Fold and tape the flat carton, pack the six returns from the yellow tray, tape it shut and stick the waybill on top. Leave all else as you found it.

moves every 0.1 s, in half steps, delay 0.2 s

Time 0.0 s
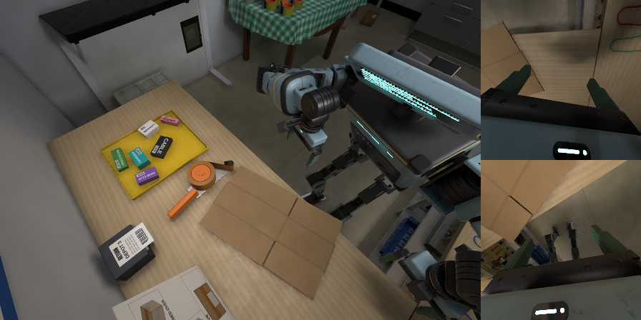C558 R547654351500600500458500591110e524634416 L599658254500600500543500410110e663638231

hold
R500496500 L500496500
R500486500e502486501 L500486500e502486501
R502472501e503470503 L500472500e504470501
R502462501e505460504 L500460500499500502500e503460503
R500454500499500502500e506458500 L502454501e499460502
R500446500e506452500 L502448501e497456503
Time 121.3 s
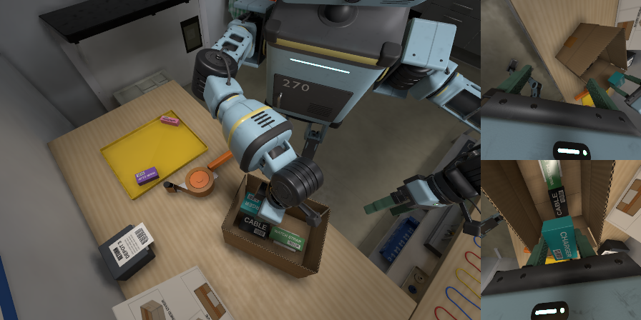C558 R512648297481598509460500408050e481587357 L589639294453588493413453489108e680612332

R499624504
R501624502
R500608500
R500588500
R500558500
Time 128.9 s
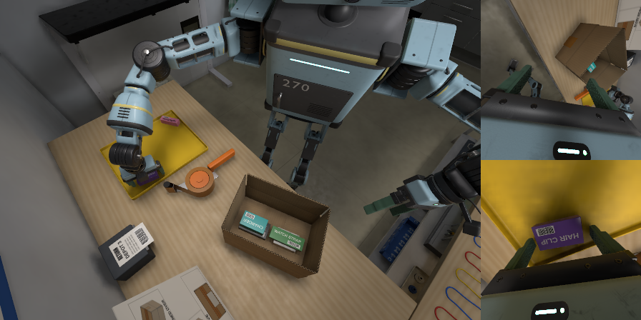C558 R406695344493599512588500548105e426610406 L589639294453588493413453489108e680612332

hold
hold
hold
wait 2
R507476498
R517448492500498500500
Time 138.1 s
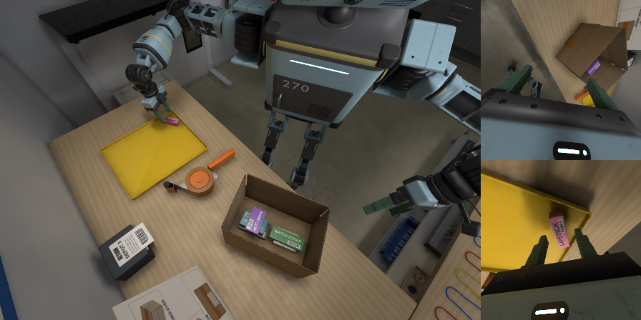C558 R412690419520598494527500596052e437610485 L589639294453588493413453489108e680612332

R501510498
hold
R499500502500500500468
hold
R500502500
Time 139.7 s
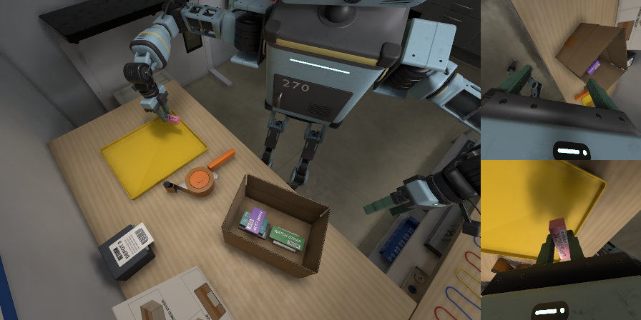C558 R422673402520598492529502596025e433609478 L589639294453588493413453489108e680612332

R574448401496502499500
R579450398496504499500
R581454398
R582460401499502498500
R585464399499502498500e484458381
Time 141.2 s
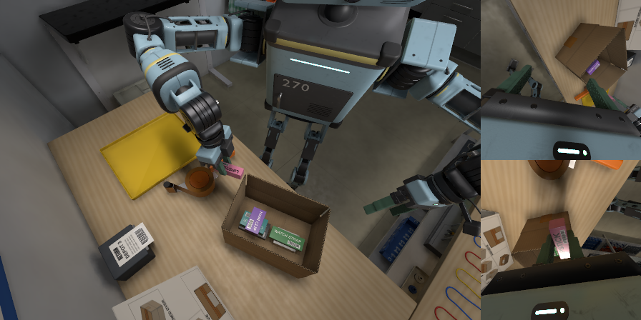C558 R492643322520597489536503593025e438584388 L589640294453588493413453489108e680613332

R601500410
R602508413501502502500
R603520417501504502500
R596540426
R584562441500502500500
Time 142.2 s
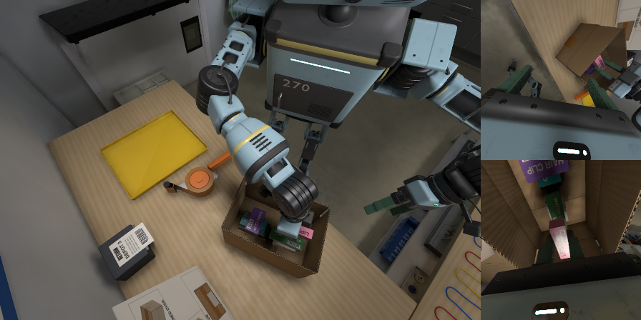C558 R535667288519598492541499591025e482600355 L589639294453588493413453489108e680612332

R498564499
R498542499e507516498
R498524501e504506499
R499512502
hold
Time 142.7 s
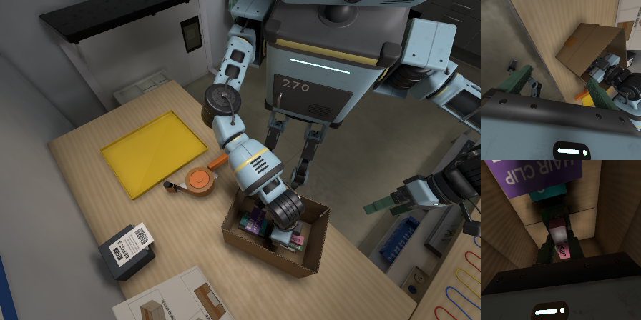C558 R535682288519598492540500591025e484608355 L589639294453588493413453489108e680612332

hold
hold
R501500498500500500500
hold
hold
R500502500
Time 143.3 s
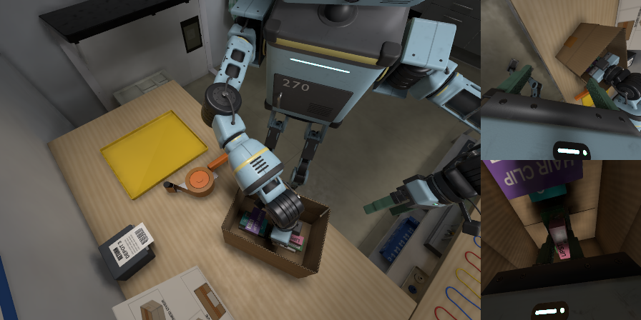C558 R535681288519598492541500591025e484608355 L589639294453588493413453489108e680612332

R500500500
hold
hold
hold
R500500500500500500519
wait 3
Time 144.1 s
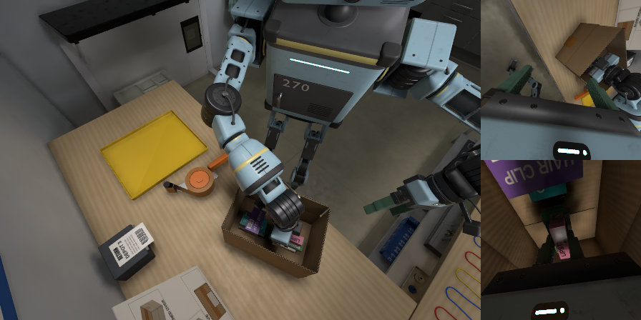C558 R535681288519598491541500591038e484607355 L589639294453588493413453489108e680612332

hold
R500494500 L488496505505502505500
R498482501 L472488511512504516500
R498458501 L463484514513504520500
R500430500 L465486515512504516500
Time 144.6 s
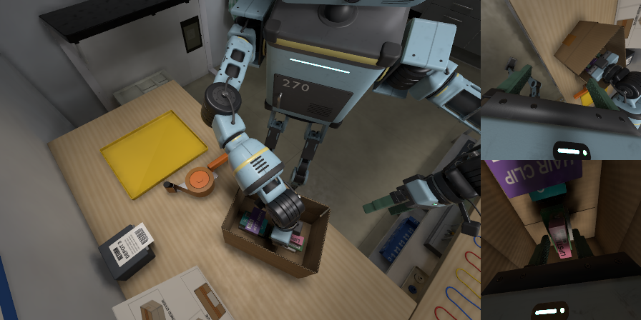C558 R535680288519598491540500591044e483606355 L586638295448586498415448488108e679613331

R500408500 L462484516510502515500
R500396500 L458482517512502516500
R494410507509520496500 L453482518512504516500
R480434519521550491500 L451482517512504516500
R462454531529570487500 L451484517509502513500
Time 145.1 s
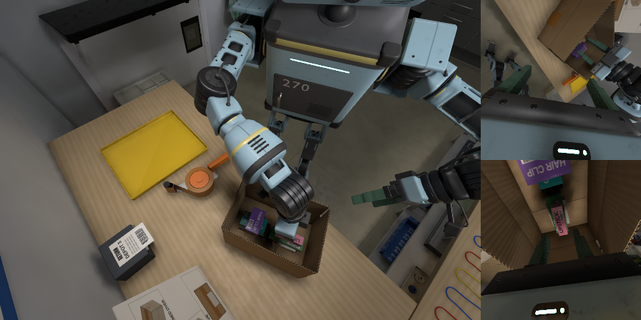C558 R534656288519598492546498589044e481594356 L575633300436576508423438484108e675616328

R448460537530576488500 L451484517504502507500
R435466544530576488500e432472533 L451486517
R426470548532576488500 L451486517500500500500
R415478551534576489500 L451488517
R409484551534576489500 L454488516499498498500
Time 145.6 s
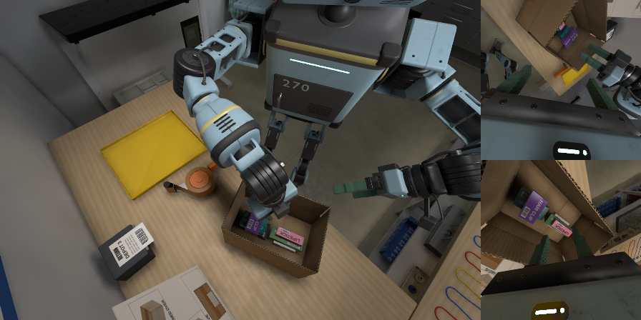C558 R519646299529596503589472535044e465587364 L562629304432572512427434482108e667618322

R403494549536574491500 L454492514494498492500
R402500545536572491500 L456494515491496487500
R404508537538574490500 L459496513490496485500
R406516529540572491500e456508546 L459496513488496484500
R409526520540572491500 L461496512488496484500
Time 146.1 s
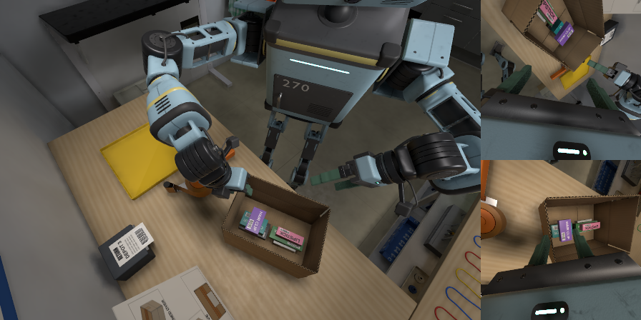C558 R491645312544589509580465452044e445587379 L549627309439579505421440484108e653615315

R414530509543570489500 L468498510490496485500
R425538499545568490500 L475500507491498487500
R436540490545566490500 L482500505493498490500
R452534484538556490500 L486500504493496490500
R470528483529542492500 L484500504493496490500
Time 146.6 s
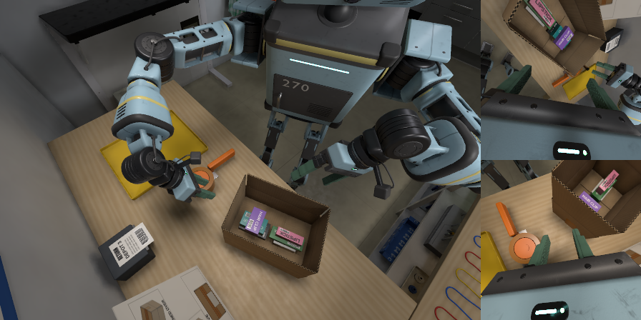C558 R472653313558581510535486407044e440594383 L542627311449586497415449487108e640610310

R485518487518524495500 L489498503494498492500
R495508495509510498500 L495500503
R501500498 Le502492501
hold
hold
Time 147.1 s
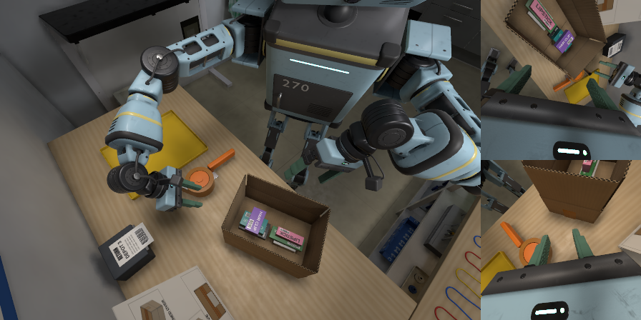C558 R467657310564576509514501401044e442598380 L539627311454588493413453487108e636607309

hold
hold
hold
B500502498
B501505495
B502509492
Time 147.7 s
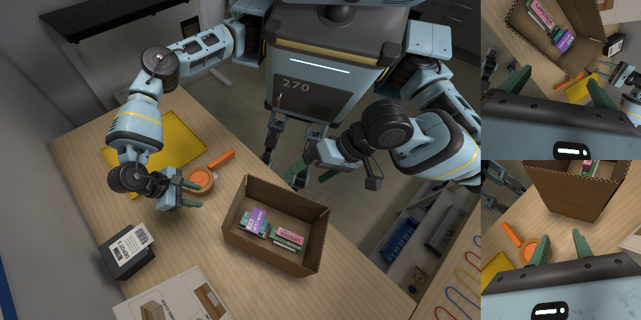C558 R467657311564577509514501401044e442598380 L539627311454588493413453487108e636607308

B503513490
B504516487
B504519484
B505522481
B506525479
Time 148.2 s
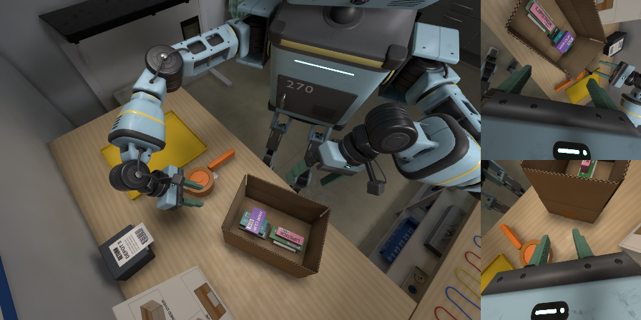C558 R468657311564577507510500401044e447598381 L541627309453588495412453490108e637607301

B506527477
B507530474
B507532472
B508534471
L501500498 B508535470
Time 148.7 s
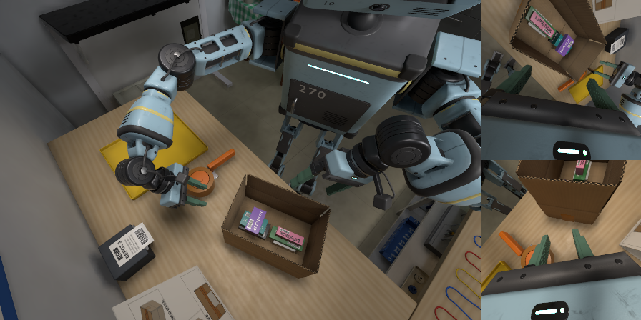C558 R471657311564577501501500400044e456598384 L543627303453588499412453498108e638607286

B509536469
B509537468
B509538467
B509539466
B510539466
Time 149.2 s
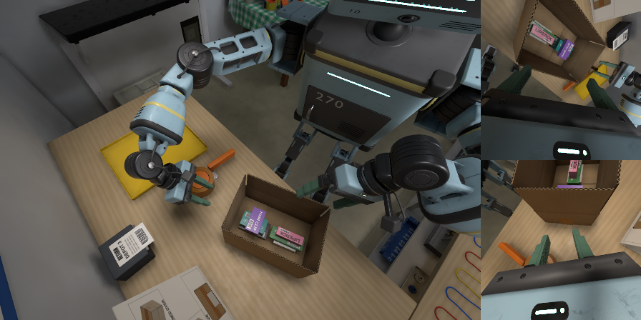C558 R475657311564577494490500401044e469598385 L545627295453588504412453509108e638607267

B510539467
B509537468
B508536469
B508535469
B508534471
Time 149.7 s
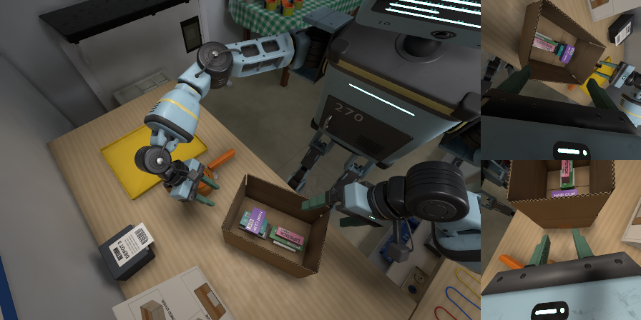C558 R479657311563577486477500403044e482598385 L547627285454588510414453520108e635607247

B508533472
B507530474
B506528476
B506525479
B505522481
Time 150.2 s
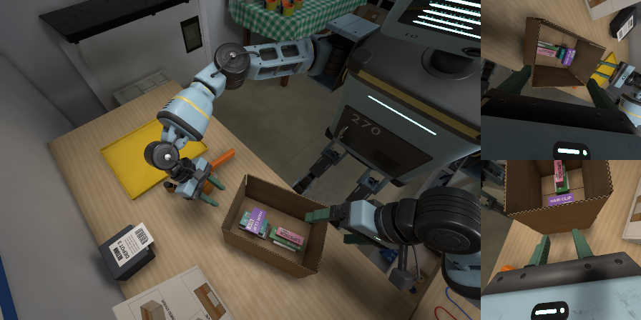C558 R483657310561577479467501406044e493598384 L547627278456588515417453529108e631607230

B504519483
B504517486
B503513489
B502509492
B501506495
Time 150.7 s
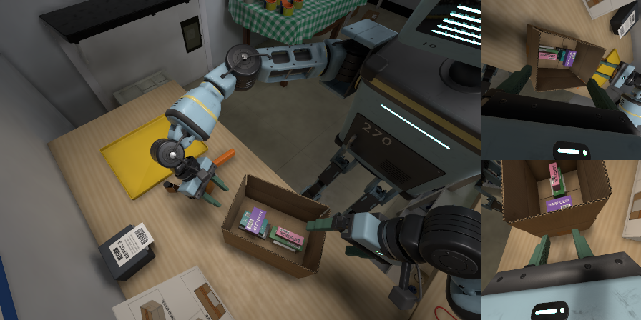C558 R485657310559577475461500408044e499598382 L547627273457588518419453534108e628607221

hold
hold
hold
hold
hold
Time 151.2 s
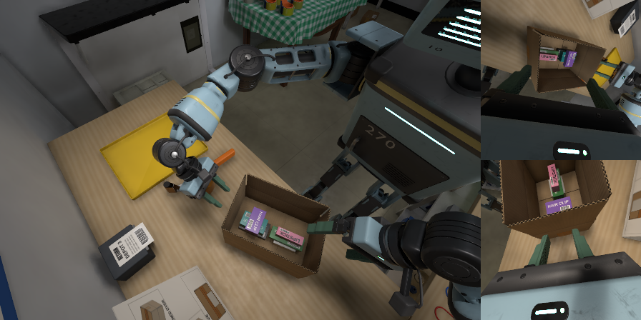C558 R485657310559577474460500408044e500598382 L547627272457588519419453535108e627607219

hold
L500524500493494502500
L498552501487490502500
L507578498
L512588495500500500500
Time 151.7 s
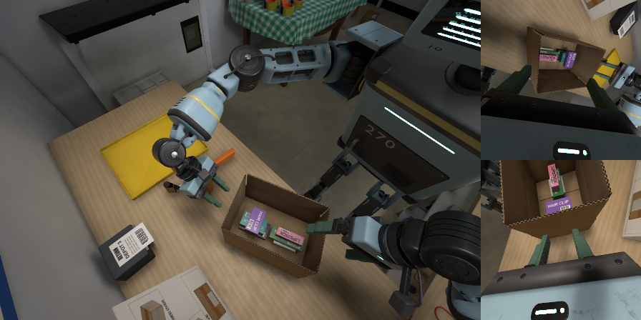C558 R485657310559577474460500408044e500598382 L547630272456588514418454534108e627609220

L505578497509504498500
L493554504511508499500
L491528504
hold
L500498500502500501500
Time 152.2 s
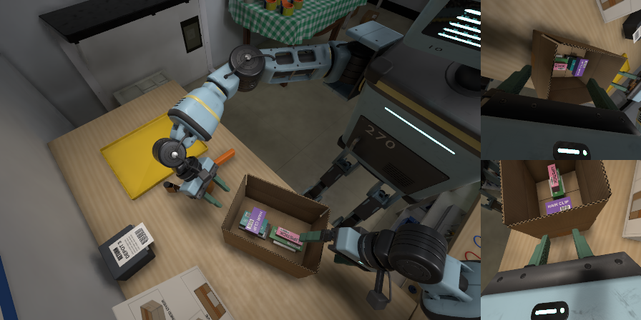C558 R485657309559577475460500408044e500598382 L547649272457588518419453535108e631619220

hold
hold
R517498490500496500500 L484500506
R534498483500492500500 L468498512500502500500
R534498483 L467498513
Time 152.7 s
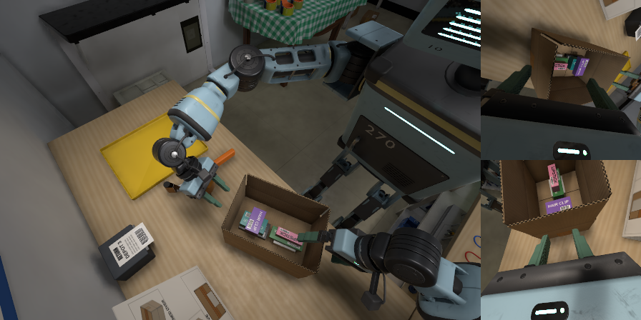C558 R485657309559577475460501408044e500598382 L547649272456588519419453534108e631619220

R528498489 L472500511
R526500491 L474500511499500498500
R528504489 L473500513
R535508487 L466504515497500497500e462490516
R540514484 L462510518497500495500e454490522
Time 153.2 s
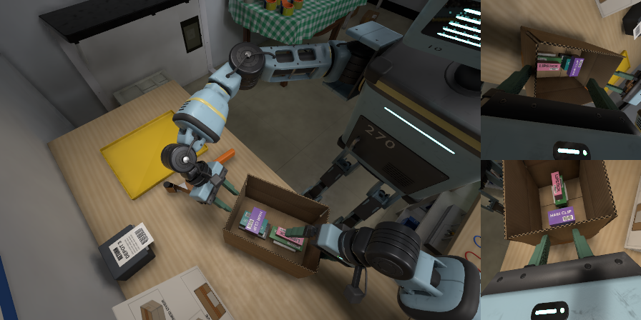C558 R494656306560577476463500407044e500596383 L538649276458589519419454535108e622619224

R540524484 L455522520495500488500e442492535
R537532486 L452532524493500481500
R528538489 L454542522490500478500
R519540493 L461550520490500478500
R509538498 L468554518491500479500
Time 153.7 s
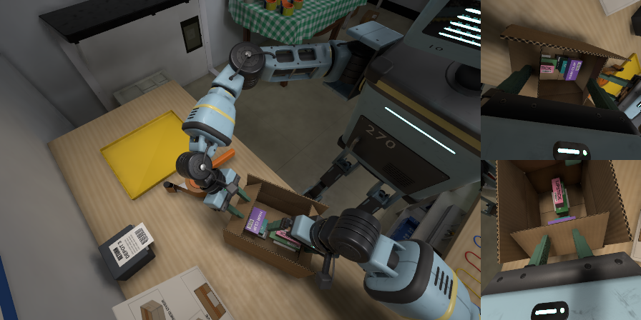C558 R504662301560577476463500407044e500598382 L527656280471595512413469538109e606616234

R504536501 L475556514491500479500
R499534502 L483552510492500483500
R495530503 L488548507494500486500
R495522503 L493546504493500481500
R495506505 L497544503491500479500
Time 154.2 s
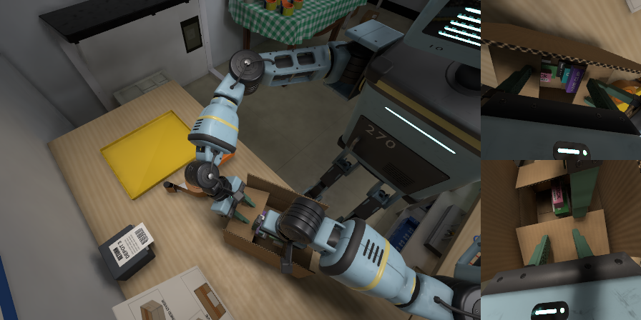C558 R506669301560576476463500407044e500602381 L521668283488599505409487540108e594618246

R493478504 L499528502493500488500
R493446504 L499514502
R500412506498500499500
R508396517499500496500
R512404539499500496500e500444552
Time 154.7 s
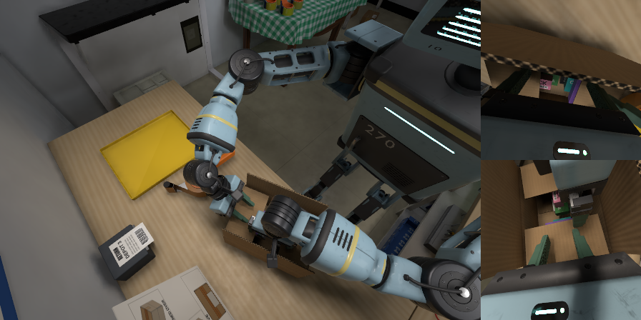C558 R505660302560576476463500407044e500597384 L520674283500600499409500540109e590618252

R515424558499500496500
R518458570499500496500
R519488572497500495500
R515504563498498493500
R512504547
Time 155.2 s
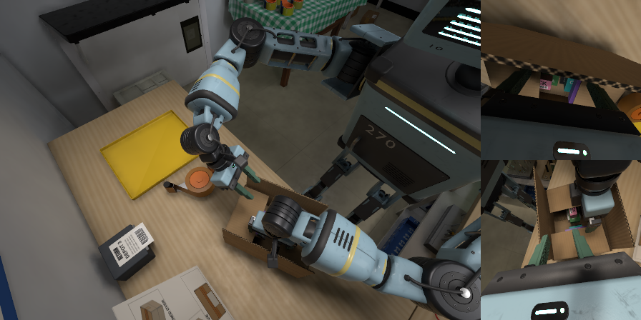C558 R509644315562574475463500407044e500588402 L520674283499600500409500540109e590618252

R507504525499500496500
hold
hold
hold
hold
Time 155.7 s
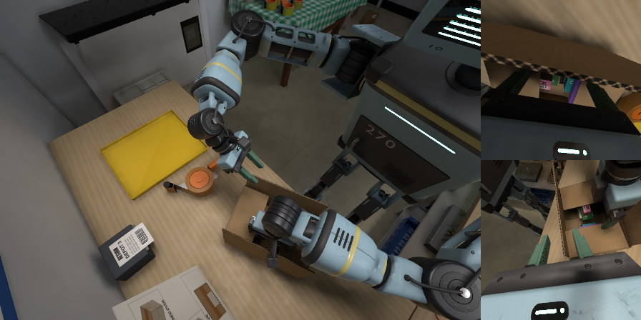C558 R511644324565572474463500407044e501589409 L520675283499600499409500540108e590618252

R498500499
hold
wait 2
R503532497500504500496 L500508500
R506562493500508500486 L500512500
R505564495500508500500
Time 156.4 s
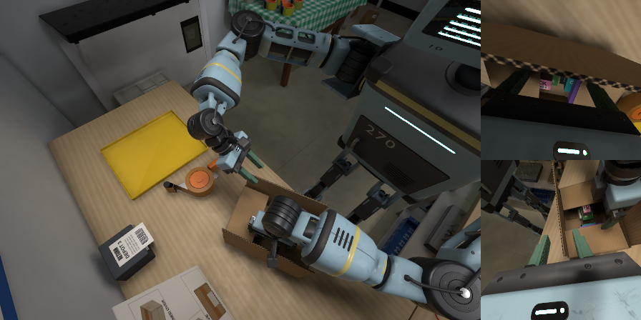C558 R511647323564572473462500408040e501590409 L520675283499600500409500540108e590618252

R501544498499504502470
R500522500
R498506499500500500500
R499502498
R497502495502500499500 L500508500501500498500
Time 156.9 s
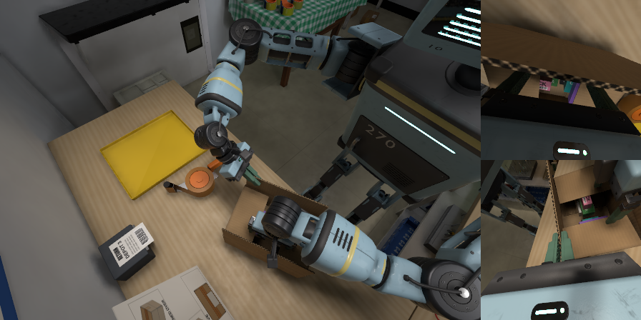C558 R512657323563572472459500409003e500595408 L520675283499600500408499540108e590619252

R495502490512500495500
R492502483522500490500
R490504478531500486500
R489506474535500485500
R489508474538500484500
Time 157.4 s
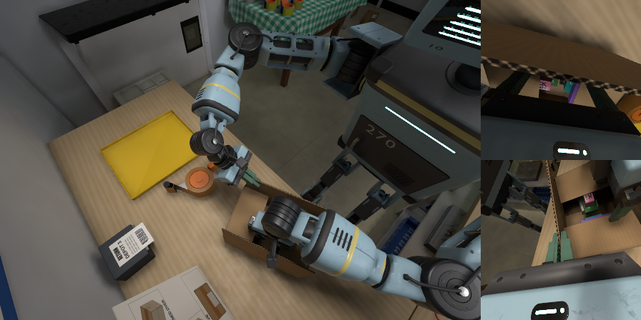C558 R511657320570570486460522411003e499595398 L520675283500600500408500540108e590619252

R489510472538502482500
R489512474536502483500
R492512477529502487521
R494508484516502494500
hold
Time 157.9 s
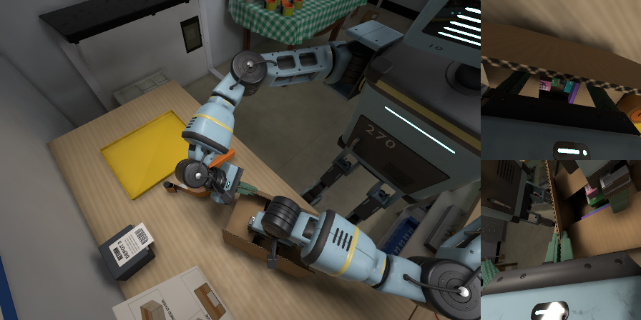C558 R509659315579561507466554423003e502601374 L520675283499600500408500540108e590619252

hold
R500500494498500499511
R491512479496500501500
R485524465488500505510
R482528462476500512500
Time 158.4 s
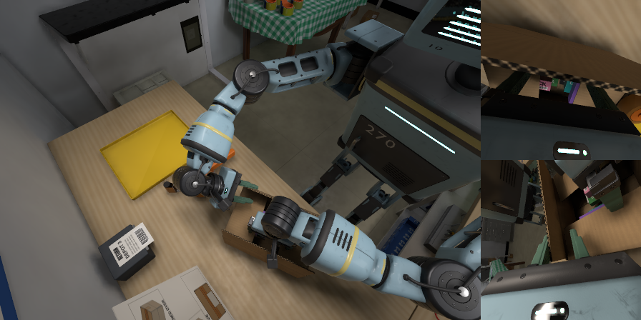C558 R508661313579560507466554423036e503603370 L520675283499600499408500540108e590619252

R483528464462502516500e493494519 L501504502
R486526469447502524500 L501484502
R487518471435500529500 L502456501499508502484
R491508479428500534500 L500422500498522508500
R495508490430502532478 L497400495496540513464
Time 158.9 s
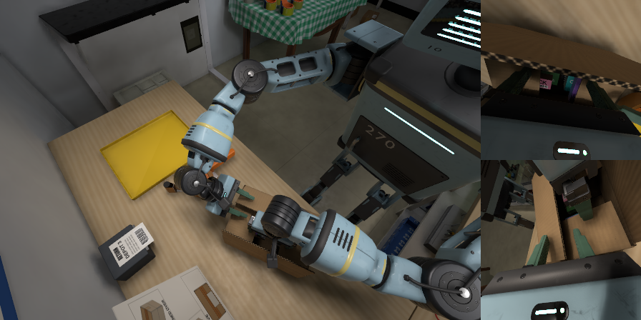C558 R504666304568571482460515410047e501602378 L520671283499600499409499542107e590617252

R499512502450502523500 L496390491492560521500
R505518512471502515469 L496396484490578526477
R508520515493500504500 L499422468489588530500
R508520517507500498489 L505450454489592532488
R507522512512500495500 L507478446489594532500
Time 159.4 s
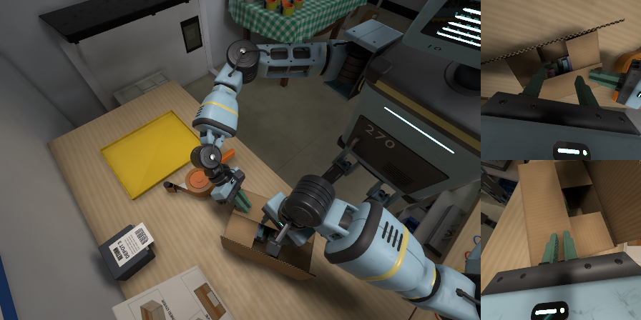C558 R504668305556569454460474412004e499604398 L520644280477597499450489586055e597604241

R504518507512500495500 L509498446487592532500
R505516505509498496500 L510516459487586530500
L506524471490574526500
L502518486496544515500
hold
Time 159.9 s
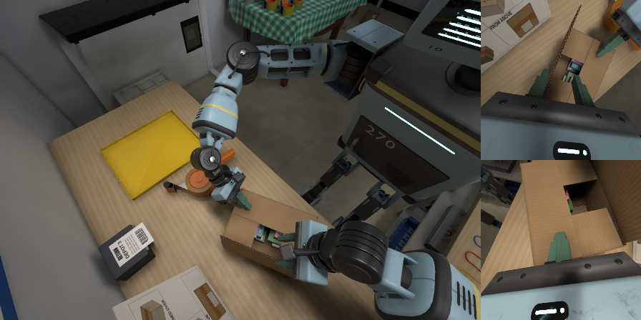C558 R505670306558570459459481411000e499604396 L522644268455588517531497595046e614610226

hold
hold
R505514505 L496506491498500501500
R504512507 L492514483497502503494
L493528488
